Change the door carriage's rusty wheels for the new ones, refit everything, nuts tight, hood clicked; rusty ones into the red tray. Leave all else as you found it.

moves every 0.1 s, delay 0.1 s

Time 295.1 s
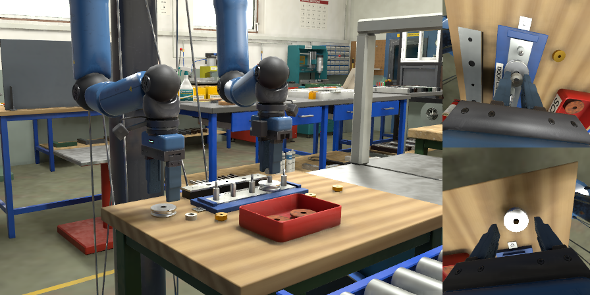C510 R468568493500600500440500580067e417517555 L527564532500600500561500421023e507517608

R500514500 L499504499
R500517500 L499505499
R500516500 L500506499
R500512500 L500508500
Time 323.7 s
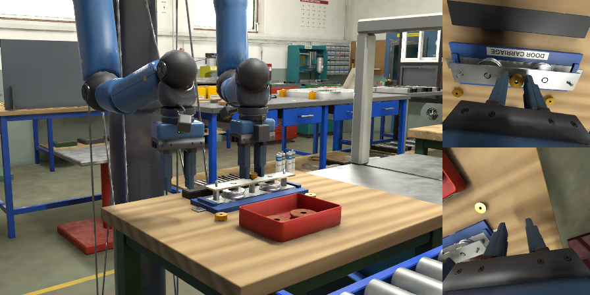C510 R476561484500600500408500460036e426517544 L515565523500600500578500562031e506516602

L500500500500443500500
L500500500500443500500
L500499500500442500500
L500499500500442500500
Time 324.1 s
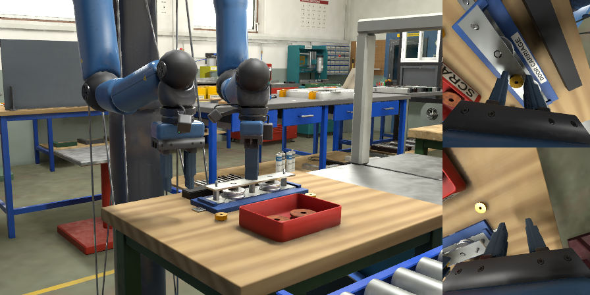C510 R476561484500600500408500460036e426517544 L515565523500600500501500600031e506516601

L500499500500443500500
L500500500500443500500
L500500500500442500500
L500500500500446500482
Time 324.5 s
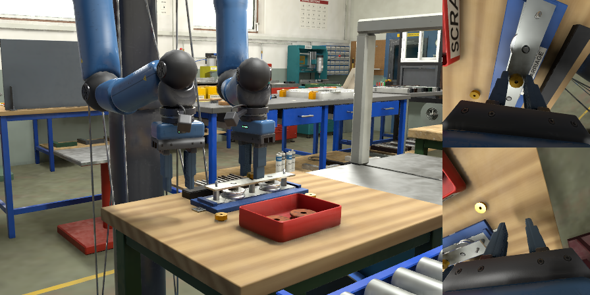C510 R476561484500600500408500460036e426517544 L515565523500600501423499564031e506516601

L500500501500464500500
L500500501500484500500
L500499500500495500500
L500499500500503499500
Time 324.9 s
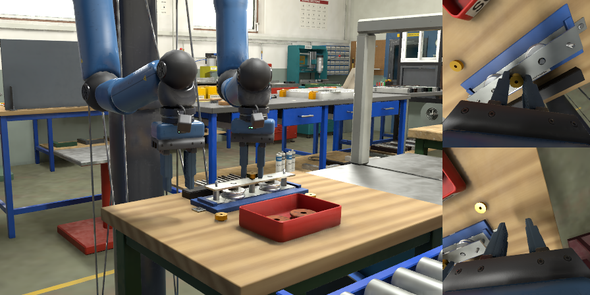C510 R476561484500600500408500460036e426517544 L516565523499600500401499514025e506516601

L500499500500525500500
L500499500500547500500
L500499500499556500500
L500500500499558500500
